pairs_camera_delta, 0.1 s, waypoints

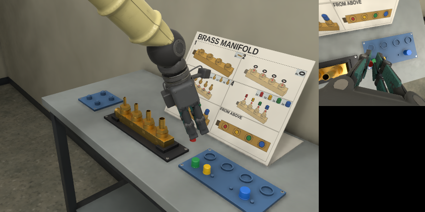R 94 56 834, 34 80 49, 20 44 -87, 15. Camera 537, 0 -89 -45

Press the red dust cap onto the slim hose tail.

position x=-35 y=-32 z=+29 rotation rx=+0.0 ry=-2.5 rz=-0.7 grip=-6
